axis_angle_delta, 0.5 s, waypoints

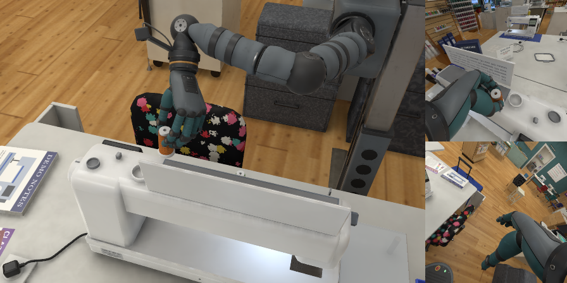R 326 26 1316, 0 -1 -100, 100 0 0, 96, tips 15 -12 123, 21 106 124, 4 106 125, -13 107 122, -28 104 102. L 429 551 1142, 34 36 -87, 73 -69 0, 23, tips 15 -29 124, 21 -65 125, 4 -68 125, -12 -61 122, -27 -64 110. Camera 175 1085 1699, 19 -69 -70, -96 -28 1

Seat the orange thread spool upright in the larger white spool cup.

right position: 0.0 0.0 0.0; rotation: 0.96 0.12 0.24 0.2
left position: 2.2 2.4 -0.3; rotation: 0.82 -0.12 -0.56 0.4; gripper: 0.7; thumb: 0.1 -1.6 -0.5; index: -0.1 1.0 -0.3; middle: 0.0 0.7 -0.3; ring: 0.0 0.0 0.0; little: 0.0 0.0 0.0
